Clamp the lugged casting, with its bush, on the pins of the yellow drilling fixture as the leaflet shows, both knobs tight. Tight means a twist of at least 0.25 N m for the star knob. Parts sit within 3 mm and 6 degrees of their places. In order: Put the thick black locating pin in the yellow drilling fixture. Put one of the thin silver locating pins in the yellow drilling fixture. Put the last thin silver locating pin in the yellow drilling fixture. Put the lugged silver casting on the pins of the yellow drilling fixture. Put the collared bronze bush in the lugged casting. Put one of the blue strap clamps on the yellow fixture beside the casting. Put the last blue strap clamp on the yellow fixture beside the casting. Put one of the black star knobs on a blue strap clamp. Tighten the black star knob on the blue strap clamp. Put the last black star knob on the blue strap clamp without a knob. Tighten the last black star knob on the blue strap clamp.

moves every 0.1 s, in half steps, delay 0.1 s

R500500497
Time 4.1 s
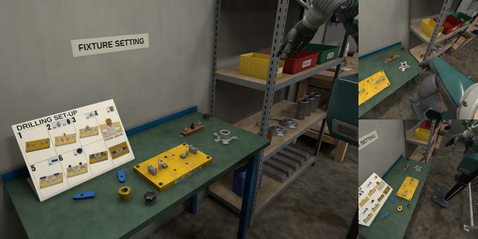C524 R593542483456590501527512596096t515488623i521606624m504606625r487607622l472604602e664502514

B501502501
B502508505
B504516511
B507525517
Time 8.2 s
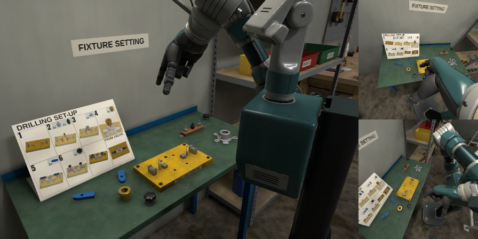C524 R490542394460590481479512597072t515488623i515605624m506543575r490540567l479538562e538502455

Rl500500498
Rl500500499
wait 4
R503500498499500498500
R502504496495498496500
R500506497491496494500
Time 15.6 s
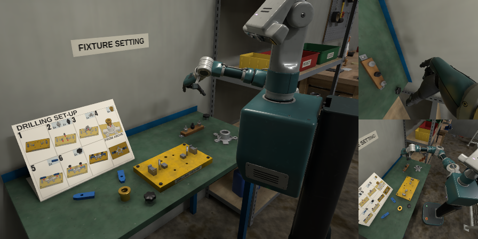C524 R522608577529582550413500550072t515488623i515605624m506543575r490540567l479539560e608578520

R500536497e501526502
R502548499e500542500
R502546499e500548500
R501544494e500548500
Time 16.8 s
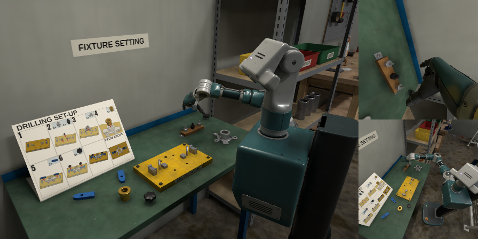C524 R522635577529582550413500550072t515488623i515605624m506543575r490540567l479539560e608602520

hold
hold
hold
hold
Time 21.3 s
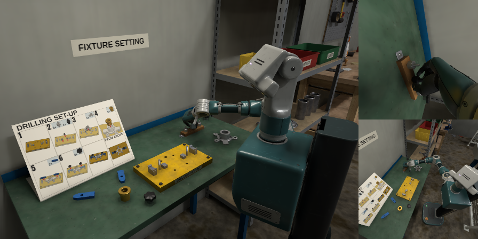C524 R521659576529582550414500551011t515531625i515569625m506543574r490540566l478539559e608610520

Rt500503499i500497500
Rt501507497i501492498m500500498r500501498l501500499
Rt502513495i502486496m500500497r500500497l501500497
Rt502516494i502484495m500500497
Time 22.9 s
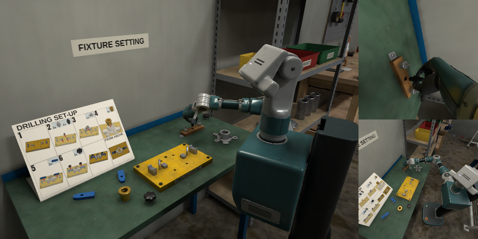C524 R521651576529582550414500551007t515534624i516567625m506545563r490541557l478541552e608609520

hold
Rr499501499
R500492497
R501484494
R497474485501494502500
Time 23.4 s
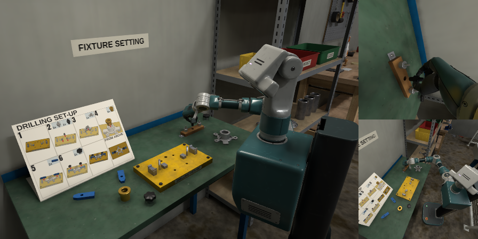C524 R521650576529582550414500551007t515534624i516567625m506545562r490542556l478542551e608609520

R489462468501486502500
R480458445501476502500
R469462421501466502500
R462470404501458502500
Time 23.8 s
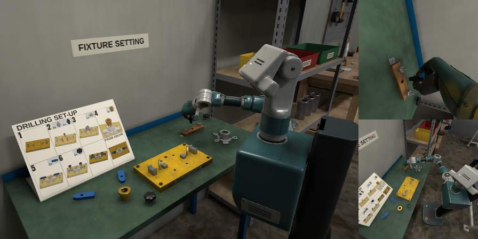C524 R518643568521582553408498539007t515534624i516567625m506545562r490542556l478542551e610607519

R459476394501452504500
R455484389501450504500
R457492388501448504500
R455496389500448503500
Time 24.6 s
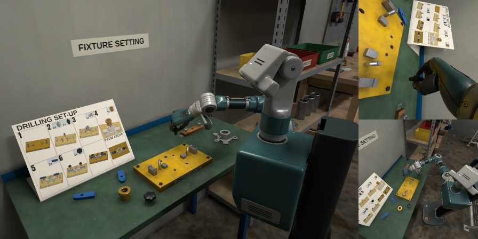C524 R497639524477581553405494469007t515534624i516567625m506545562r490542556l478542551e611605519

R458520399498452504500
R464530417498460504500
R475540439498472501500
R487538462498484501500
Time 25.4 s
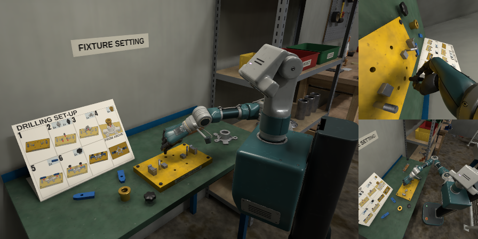C524 R487650501458581540423491437007t515534624i516567625m506545562r490542556l478542551e603612521

hold
R501504494
R502510493
R502516493
R502516496503500500500
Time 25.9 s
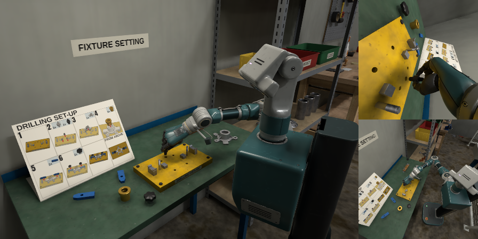C524 R487651501458581540423491437007t515534624i516567625m506545562r490542556l478542551e603612521

R502516496t502514495r500501500
R502514496
R500514497
R500518497
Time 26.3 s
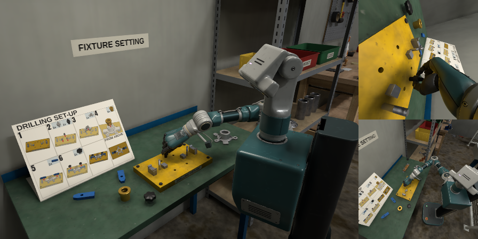C524 R488655501458581541423492437007t516534624i516567625m506545562r490543556l478542551e603613520

R500518497
R500514497
R500508497
hold
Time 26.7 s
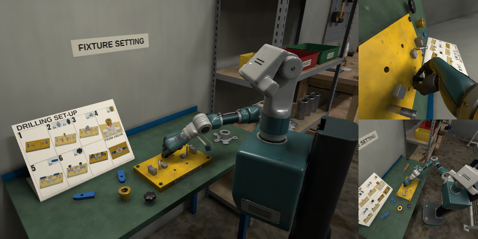C524 R488658501458581541423492437007t515534624i516567625m506545562r490543556l478542551e603614520

hold
Rt502510497i501489497
Rt501503499i500496499
Rt500499500i500501500
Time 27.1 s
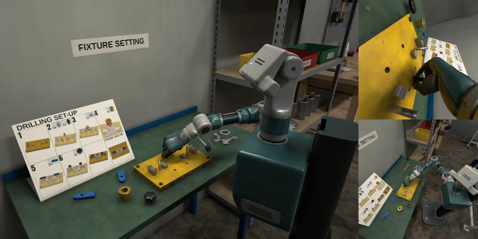C524 R488658501458581541423492437007t514534623i516567625m506545562r490543556l478542551e603614520

Rt500499500i500501500
Rt500498500i500501500
Rt501497500i500502500
Rt501491500i500506500m500499502r500499501l500499501
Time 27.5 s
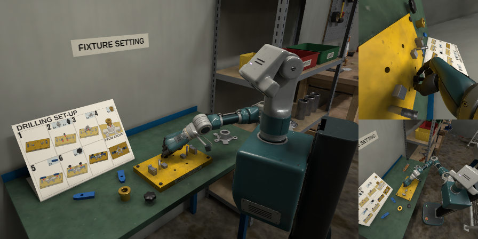C524 R487659501458581541423492437009t513533623i515570625m506545562r490543556l478542551e603614520

Rt502486501i500507500m500499505r500500503l500500503
Rt503484501i500504500m500499506r500498506l500499504
Rt504485501i500500501m500500506r500499503l501497504
Rt504488501i500498500m500500506r500497504l501498505
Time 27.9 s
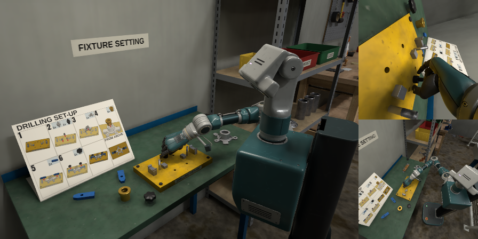C524 R487658501457580541423492436023t513522623i515576625m506544568r490542560l478541554e603614520

R503502498m500500505r500498504
R503500498t505493502
R502494499t506495501m500500502l500500502
R502484499t506498501r500501501
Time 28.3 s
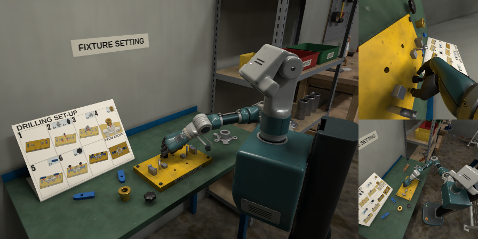C524 R488658501457580541423492436029t513515624i515574625m506544573r490539564l478539558e603614520

R502462503t504500501r500501501
R506444511t500504500r500501501l501500500
R516444543499504498500t497506500
R530454577500506497500t497506499
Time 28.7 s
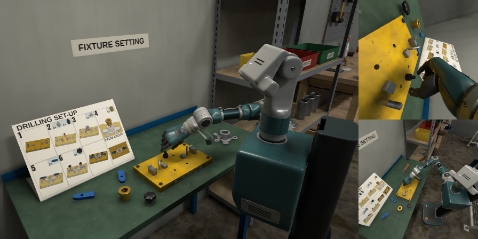C524 R488650503458581541423492437029t518515625i515574625m506544574r490540566l479539560e604612520

R538466602500508497500
R541478609500508497500
R540484612502508496500
R541488614502508496500
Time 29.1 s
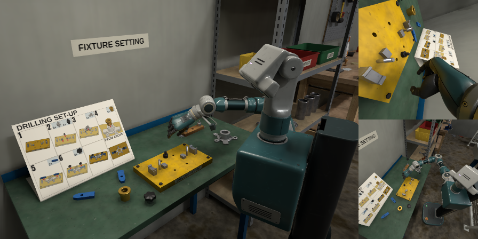C524 R497644525462582544419494441024t516520624i515574625m506544574r490540566l479539559e613606518

R541494614502510496500
R543498612502510496500
R540502608501508494500
R536508600501508494500
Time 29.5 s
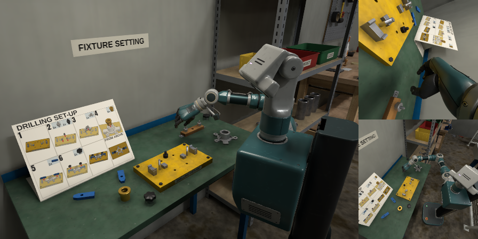C524 R506643549468583546416497446024t516520624i515574625m506544574r490540566l479539559e617604517

R531516582500508497500
R524522559502506499500
R515522534e495500504
R506518515e497496502
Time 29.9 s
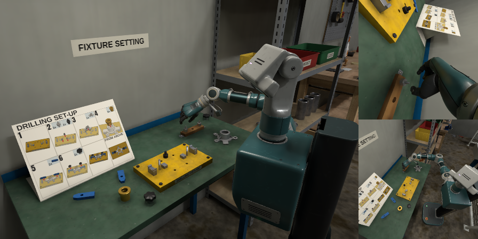C524 R512647565471583548413499450024t516520624i515574625m506544574r490540566l479539559e616605517

R504508505e500496500
Re500500500
hold
R499498496
R499500496
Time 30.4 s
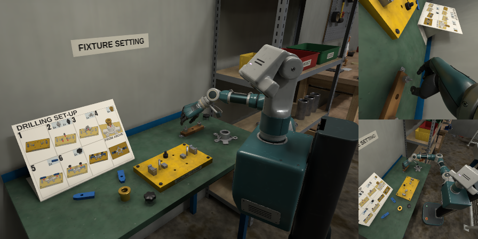C524 R512649567472583548413499450024t516520624i515574625m506544574r490540566l479539559e615605517

R500508497502500499500
R500518497500502497500
R500530497
R500536497t500502500i500499500
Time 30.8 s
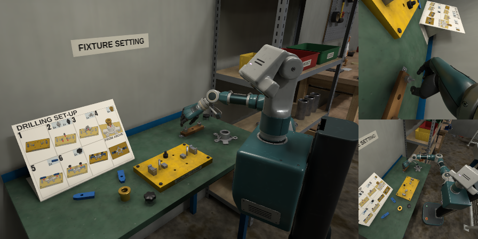C524 R512652567473583548413500451024t516520624i515574625m506544574r490540566l479539559e615605518

R502534499
R500524497t500507499i500493499m500500498r500500499l500500499
R500512497t499502500i499498500m500499500r500500501l500499500
Rt500505500i500496500r500500499l500500499
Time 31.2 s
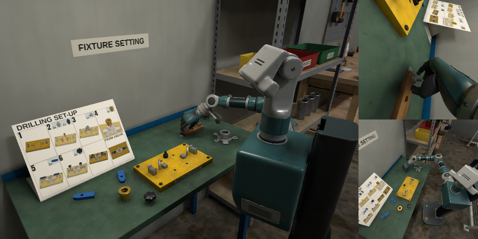C524 R512658567473583548413500451018t516524624i515570625m506544573r490540565l479539559e615606518

Rt500498501i500501501m500500501r500500501l500500501
Rt500503500i500497500r500500499l500501500
Rt500501500i500500501r500500501l500500501
Rt500505500i500496500
Ri500496500
Rt500504500i500494500
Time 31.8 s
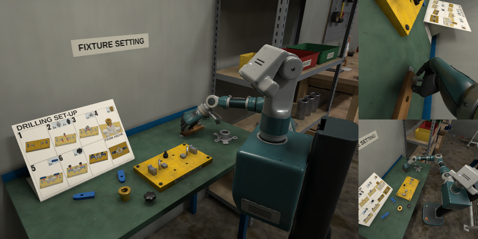C524 R512659567473583548413500451015t515526624i515569626m507544574r490540566l478539560e615607518

Rt500504500i500495500
Rt500502500i500499500
Rt500506498i501494498r500500499l501500499
Rt501512496i502487496m500500497r500500497l501500497
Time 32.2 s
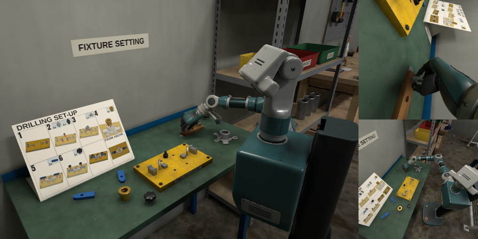C524 R512659567473583548413500451010t515529625i515565626m507544574r490540566l478539560e615607518

Rt501517494i502482494
Rt501516495i502484495m500500497r500500497l501500497
Rt501516495i503483494m500500497r500500497l501500497
R500496497m500500497
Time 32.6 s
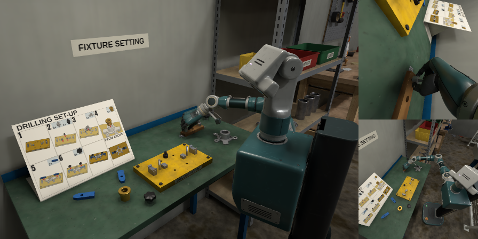C524 R512659567473583548413500451008t516531624i515564625m507544571r490540563l479539557e615607518

R500490497m500500497r500500497l500500498
R500482497i502484495m500500497r500500497l500500498
R500472497
R500466497m500500497r500501497l500501498
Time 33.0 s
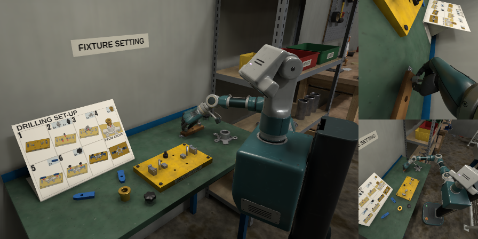C524 R512657567473583548413500451008t516531624i516564625m507544567r490540560l479539554e615606518

R499468496
R499476496m500500497
R502488496
Rm500501498r499501499l500501499
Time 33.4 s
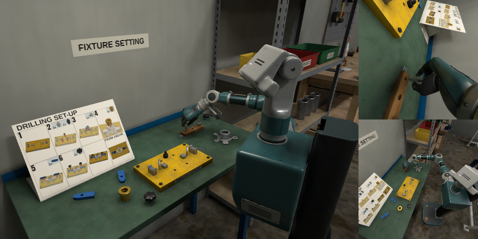C524 R512652567473583548413500451008t516531624i515564625m507544564r490541557l479540552e615605518

hold
hold
R500490493500498500500r500502499l500501499
R498480484500496500500
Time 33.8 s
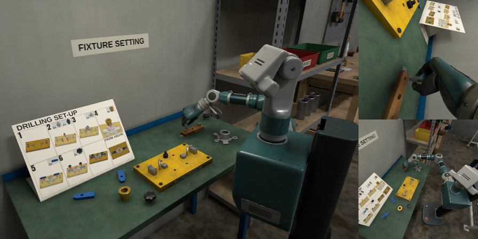C524 R512651567473583548413500451009t516531624i515564625m507545562r490541556l478541551e615605518

R496472464500490500500
R493472440502482499500
R490474416501472502500
R486480396501464502500
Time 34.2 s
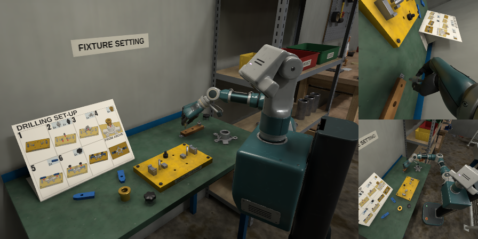C524 R511646558469583546418501443009t516531624i515564625m507545562r490543556l478542550e617604517

R485486382500462500500
R483488376500460500500
R482492374500458500500
R482496374498458501500
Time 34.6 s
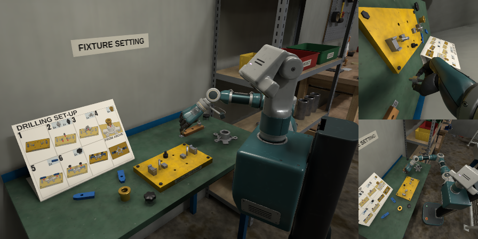C524 R507643534457583536437501422009t516531624i515564625m507545562r490543556l478542550e619603516

R482498374498458501500
R482500374500458500500
R482502374500458500500
R483504376500458500500e461512514
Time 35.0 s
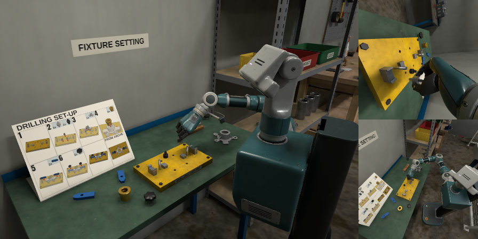C524 R503643507448583521463501407009t516531624i515564625m507545562r490543556l478542550e615605518

R484508380500460500500e453512514
R484512387498462501500
R486522406497468500500
R489526428499476498500
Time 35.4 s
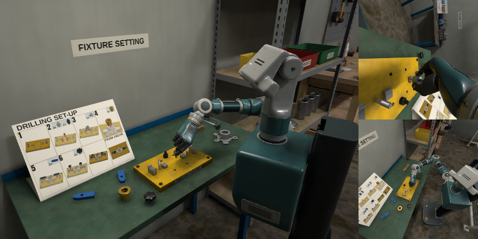C524 R499646483444582505491500400008t516531624i515564625m507545562r490543556l478542550e605609521

R495526459500486500500
R500520480
R502512493
hold
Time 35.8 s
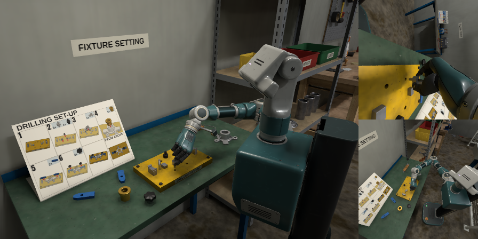C524 R498651475444583500499500400008t516531624i515564625m507545562r490543556l478542550e599612521

hold
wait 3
R499506498502500499500
R499514498503500498500
R498518497
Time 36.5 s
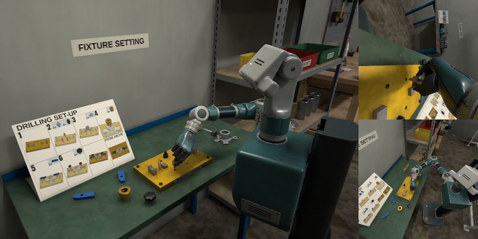C524 R498652476444583500499500400008t516531624i515564625m507545562r490543556l478542550e599613521

R499516498
R500518497
R502520499
R500520497
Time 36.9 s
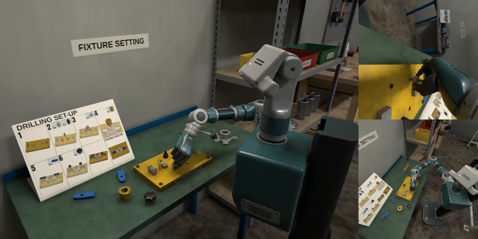C524 R498655476445583501499501400009t515531624i515564625m507545562r490543556l478542550e598614521

R500516497
R500510497
hold
hold
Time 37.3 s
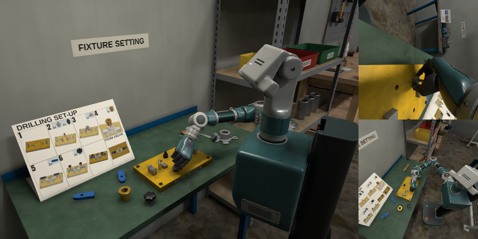C524 R498659476444583501499501400008t515531624i515564625m507545562r490543556l478542550e599615521

R500502497502500499500t501508498i502492498
Rt501500500i500499500
Rt500499500i500501500
Rt500499500i500502500
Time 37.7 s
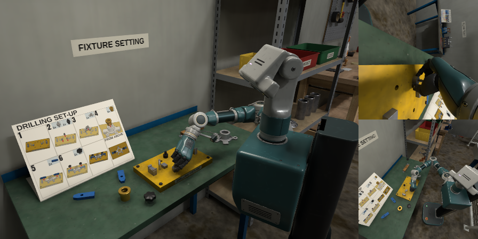C524 R498659476445583502499501400011t515529624i515565625m507545562r490543556l478542550e598615521

Rt500498500i500502500
Rt500497500i500503500
Rt500491500i500509500m500499504r500498504l500499503
Rt500490500i500511500m500499506
Rt500490500i500511500m499500507r500498507l501498506
Rt501493500i501508500m499500506l501499503
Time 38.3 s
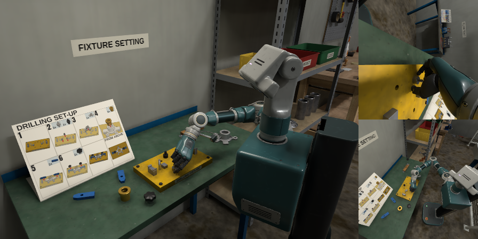C524 R498659476445583502499501400023t514520624i515573625m507544567r490541559l478541553e598615521

Rt501498500m500500505r500500504l501498504
R500500497t501502500i501502500m500499504r500500504l501499504
R500494497t500506500i500498501
R500486497t501512499i501490500m500500499r500500499l500501500
